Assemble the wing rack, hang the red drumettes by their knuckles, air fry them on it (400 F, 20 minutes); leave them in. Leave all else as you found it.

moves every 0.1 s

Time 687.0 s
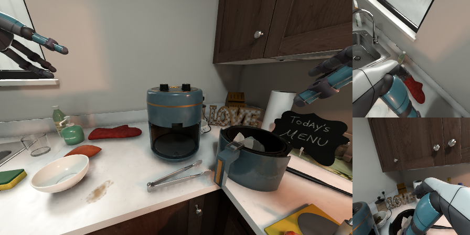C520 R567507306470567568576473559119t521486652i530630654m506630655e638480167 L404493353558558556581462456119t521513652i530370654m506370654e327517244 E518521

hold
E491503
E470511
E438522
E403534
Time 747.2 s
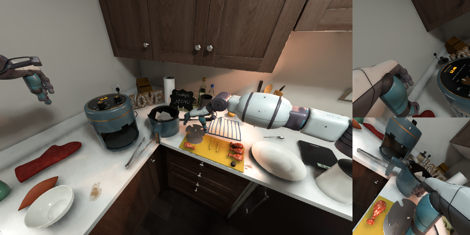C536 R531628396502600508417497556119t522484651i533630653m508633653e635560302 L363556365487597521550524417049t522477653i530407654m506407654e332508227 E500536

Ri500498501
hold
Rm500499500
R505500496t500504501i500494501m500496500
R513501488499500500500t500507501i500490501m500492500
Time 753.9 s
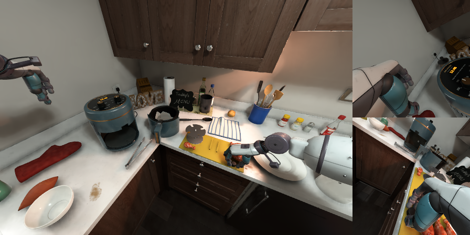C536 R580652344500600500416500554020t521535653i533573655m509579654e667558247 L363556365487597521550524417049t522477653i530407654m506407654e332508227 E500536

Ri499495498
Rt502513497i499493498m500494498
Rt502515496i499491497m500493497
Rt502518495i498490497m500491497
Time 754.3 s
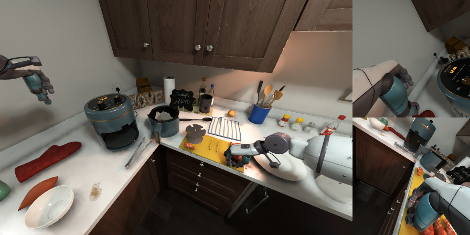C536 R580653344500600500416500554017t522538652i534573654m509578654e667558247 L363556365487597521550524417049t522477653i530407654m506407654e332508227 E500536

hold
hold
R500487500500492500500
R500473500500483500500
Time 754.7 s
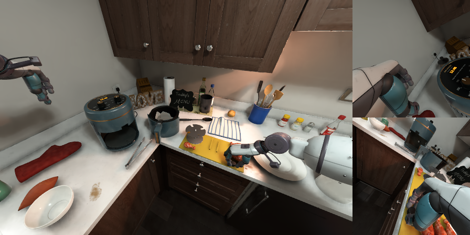C536 R580651343500600500414500551016t522538653i533572654m509578654e667558247 L363556365487597521550524417049t522477653i530407654m506407654e332508227 E500536

R499460501500476500500t502520494i499489496m499491496
R499457500500474500500t502522493i498488496m499489496
R498456502500472500500t503525492i498487495m499488495
R495458505499471500500t503526491i497487495m500487495
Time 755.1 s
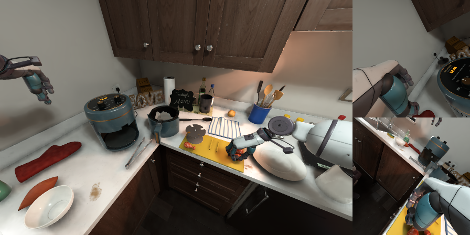C536 R580635344500600501402500519015t522539653i534572654m508577654e666556250 L363556365487597521550524417049t522477653i530407654m506407654e332508227 E500536

R487468515499468500500t503527491i497486495e485500544
R480480524499467500500m499486494e477503558
R473491531499467500500e470507566
R471497534499469500500e464508566
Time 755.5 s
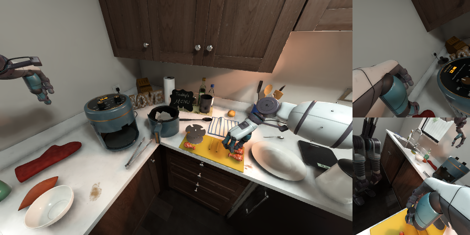C536 R573626352499600501403500475015t522539653i533572654m508577654e658557270 L363556365487597521550524417049t522477653i530407654m506407654e332508227 E500536

R470499534499470499500
R470498534500471499500
R470500532500471499500
R471501533501471499500e452503555
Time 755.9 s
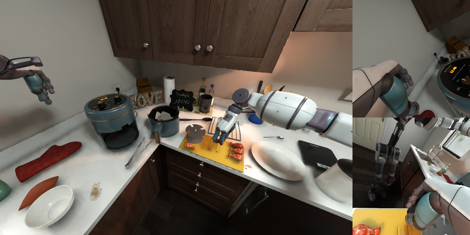C536 R562626365499600500421499439015t522539653i533572654m508577654e642561294 L363557365487597521550524417049t522477653i530407654m506407654e332508227 E500536

R471500534501471499500e449499552
R470500534500471499500e445498549
R470500534500471499500e442498546
R470500533501471499500e440497542
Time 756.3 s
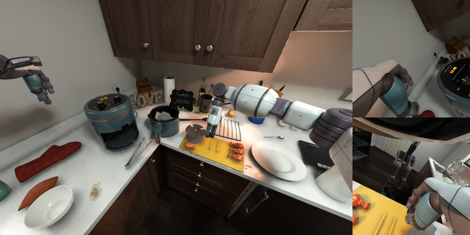C536 R551626378499600499451499413015t522539653i533572654m508577654e621561314 L363556365487597521550524417049t522477653i530407654m506407654e332508226 E500536

R471501533501471499500e439496538
R470499533501471499500e437488535
R470501532501471499500e435479532
R472500532501472499500e435474527
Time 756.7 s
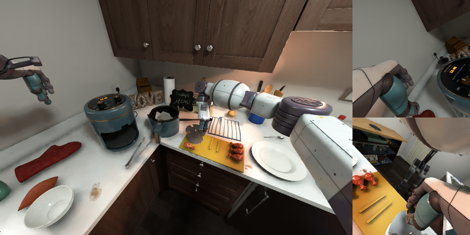C536 R539627391499600499489499401015t522539653i533572654m508577654e597557328 L363556365487597521550524417049t522477653i530407654m506407654e332508227 E500536

R477498527501476499500t502526491e444480519
R482499520501482499500
R490500511501490499500
hold
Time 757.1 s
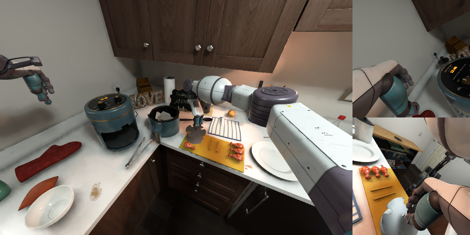C536 R532627400500600499515499401015t522539653i533572654m508577654e579552334 L363556365487597521550524417049t522477653i530407654m506407654e332508227 E500536

Rt501524492i498487495m500488495
R501500500501500500500t500518494i499490496m501490496
hold
hold
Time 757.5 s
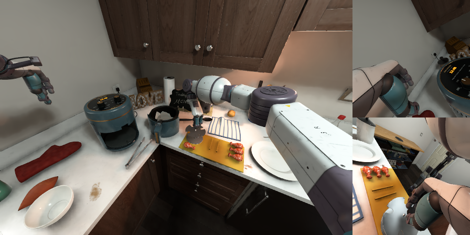C536 R532627400500600500515500401015t521538653i534571654m509577654e579552334 L363556365487597521550524417049t522477653i530407654m506407654e332508227 E500536

Ri498491497
hold
R501502500
R503505501
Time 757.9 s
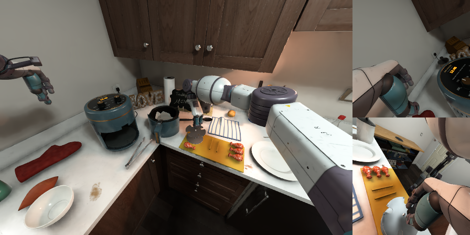C536 R532627400500600500515500401015t521538653i534571654m509577654e579552334 L363556365487597521550524417049t522477653i530407654m506407654e332508227 E500536

R505508501
R505509501
R504507500
R501505500
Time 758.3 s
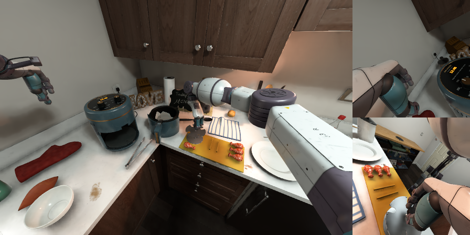C536 R534630400500600500515500401015t521538653i534571654m509577654e579554334 L363556365487597521550524417049t522477653i530407654m506407654e332508227 E500536

R500503499t502519495
R499503498
hold
R499503500
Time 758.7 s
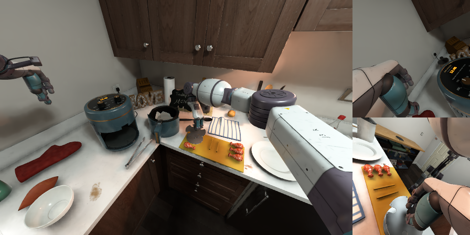C536 R534631400500600500515500401015t521538653i534571654m509577654e580555334 L363556365487597521550524417049t522477653i530407654m506407654e332508227 E500536

R500503501
R500504500
R500504500t503521493m499489495
Rt503524492i498489496m499488495
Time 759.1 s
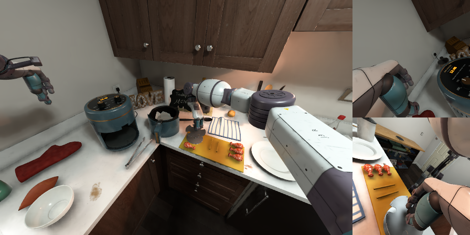C536 R534632400500600500515500401015t521538653i534571654m509577654e579555334 L363556365487597521550524417049t522477653i530407654m506407654e332508227 E500536

Rt503527491i497488495m499487494
Rt502520494i498491497m499489496
Rt502519495m499490496
hold
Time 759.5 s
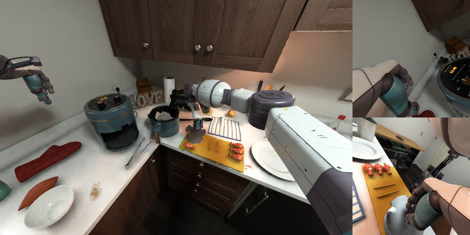C536 R534633400500600500515500401015t522538653i534571654m509577654e579555334 L363556365487597521550524417049t522477653i530407654m506407654e332508227 E500536

R500500499500512500500t502519494
R500501499500529500500e515504496
R501502499500544501500m500489495
R500501499500553501500t502523493i497489496m500488495e541507487
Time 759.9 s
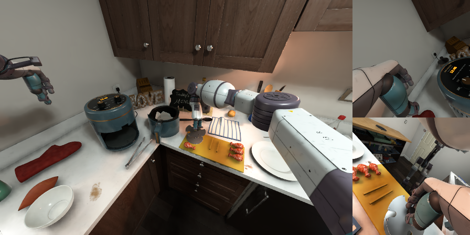C536 R534633400501600500482500402015t522538653i534571655m509577654e585557332 L363556365488597521550524417049t522477653i530407654m506407654e332508226 E500536

R500501498500557501500t502525491i497487495m499486494
R500500499500559501500t503527490m499486493e559504476
R499501499500559502500
R499500499500559502500e563498468
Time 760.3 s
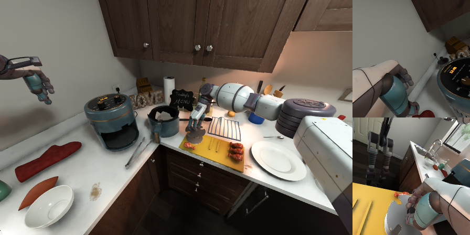C536 R533634399502600500417501445015t522539653i533571654m509577654e606559324 L363556365488597521550524417049t522477653i530407654m506407654e332508227 E500536

R499500499501556502500t502527490
R499500499501552501500e549487469
R499500500501547502500
R499500500501541502500e528480480
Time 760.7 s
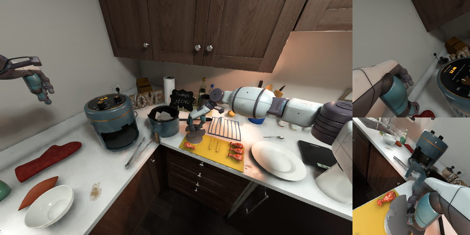C536 R532634399501600499401501514014t522539653i533571654m509577653e624555312 L363556365488597521550524417049t522477653i530407654m506407654e332508227 E500536

R499500501501536501500
R499501501501533500500e510467492
R499501501501531500500
R500500501501528500500e499464499
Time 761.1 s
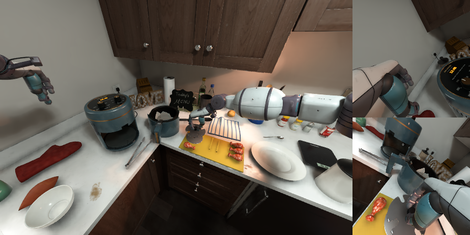C536 R532634400500600499418501558014t522539653i533570654m509577653e629543309 L363556365487597521550524417049t522477653i530407654m506407654e332508227 E500536

R500501500500526500500e499476500
R500501500500526500500e501494499
R499501500500527500500e505515498
R500501501500531499500e503521499
